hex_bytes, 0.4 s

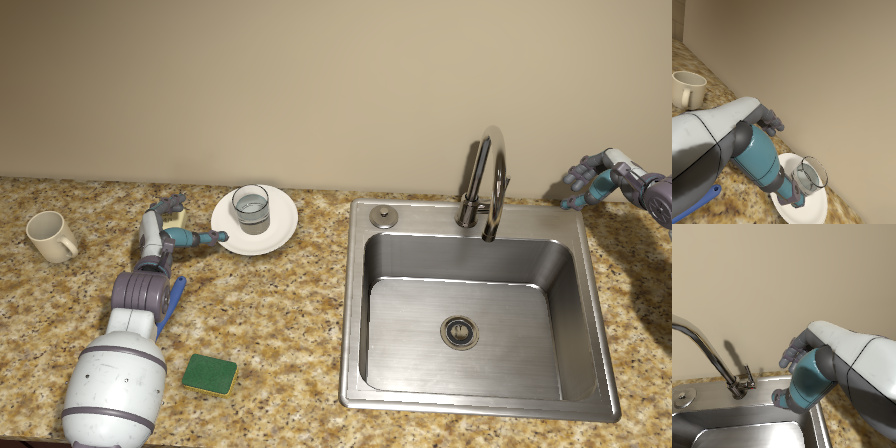R 448 987 778, -53 83 18, 38 4 93, 41, tips 21 27 153, 30 88 155, 6 88 154. L -294 1043 758, 58 49 65, 74 0 -67, 111, tips 21 8 153, 30 -123 155, 6 -123 154. Camera 1202, -1 81 58, 100 1 0

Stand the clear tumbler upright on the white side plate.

done
